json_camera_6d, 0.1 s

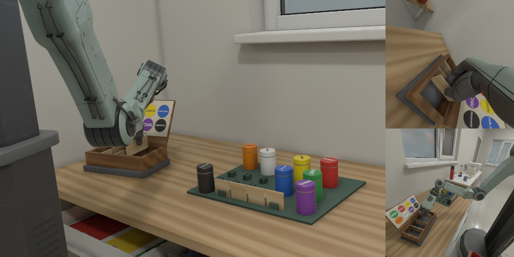R -182 39 1507, 23 81 55, -90 -4 43, 0, tips 20 47 148, 31 66 150, 7 64 150, -14 52 67. Base. Camera 1274, -8 -97 -23
{"arm": {"position": [-0.182, 0.039, 1.507], "rotation": [-0.367, 0.590, -0.719, -0.902, -0.038, 0.430], "gripper": 0.000, "thumb": [0.020, 0.047, 0.148], "index": [0.031, 0.066, 0.150], "middle": [0.007, 0.064, 0.150], "ring": [-0.014, 0.052, 0.067]}, "base": [0.000, 0.000, 0.000]}

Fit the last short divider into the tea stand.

{"arm": {"position": [-0.182, 0.041, 1.508], "rotation": [-0.367, 0.590, -0.719, -0.902, -0.038, 0.430], "gripper": 0.000, "thumb": [0.022, 0.067, 0.141], "index": [0.029, 0.056, 0.146], "middle": [0.007, 0.052, 0.144], "ring": [-0.014, 0.052, 0.067]}, "base": [0.000, 0.000, 0.000]}
